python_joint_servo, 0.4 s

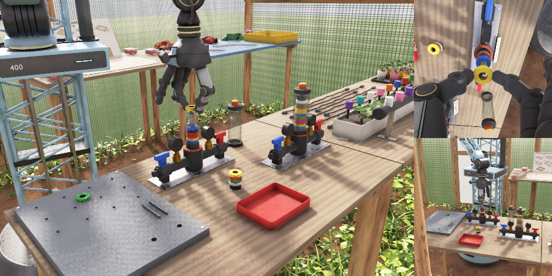R joints 3 46 51 107 -46 50 -129, 588 356 183, 0 0 -100, -94 -34 0, 29, tips 0 -27 175, 30 104 172, 0 25 178, -30 103 173. Torso joints 520. Camera 1447 -19 459, -83 41 -37, 45 89 -2
arm.servo_j([0.055, 0.799, 0.888, 1.872, -0.808, 0.878, -2.245])
arm.gripper.move(0.029)
arm.move_thumb(0.000, -0.027, 0.175)
arm.move_index(0.030, 0.104, 0.172)
arm.move_middle(0.000, 0.025, 0.178)
arm.move_ring(-0.030, 0.103, 0.173)
torso.move(0.520)

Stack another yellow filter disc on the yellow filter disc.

arm.servo_j([0.012, 0.811, 0.858, 1.716, -0.735, 0.974, -2.162])
arm.gripper.move(0.014)
arm.move_thumb(0.000, -0.021, 0.174)
arm.move_index(0.030, 0.099, 0.175)
arm.move_middle(0.000, 0.013, 0.174)
arm.move_ring(-0.030, 0.108, 0.170)
